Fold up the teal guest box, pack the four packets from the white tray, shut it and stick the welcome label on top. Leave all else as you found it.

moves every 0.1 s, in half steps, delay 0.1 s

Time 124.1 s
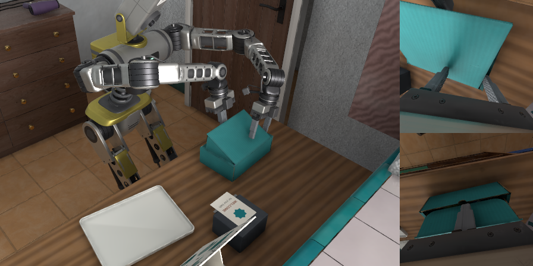C538 R528709535519597483567500574000e464637500 L558711527486598483565522573079e548656606

R483474514 L500526500507498498500
R482462513 L500526500505498497500
R485458510 L500526500505498497500
R494460498 L500526500507498496500
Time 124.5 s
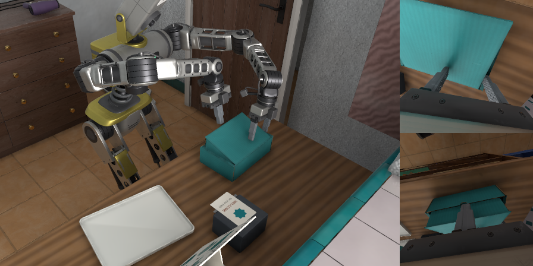C538 R524703538520596482567500574000e461632501 L558711527490599487566516573079e547655604

R506466487 L500526500507498496500
R515484475 L500526500505498497500
R525502470 L500526500503498497500
R528514469 L500526500505498497500
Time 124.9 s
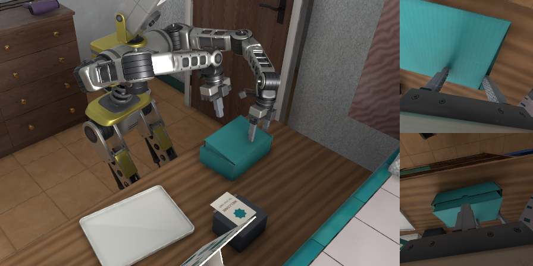C538 R525697535519597482567500574000e460632500 L558712527493599490567512574079e546655602

R525518472
R516526482 L500526500502498499500
R509532492 L500526500502498499500
R502538499
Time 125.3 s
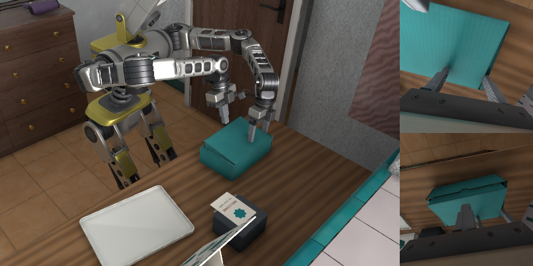C538 R529702530519597483567500574000e462635499 L558712527496600493567508574079e546654601

R502540499 L500526500502498501500
R502542499 L500526500504498499500
R502542499 L500526500
R502538499 L500526500502498501500
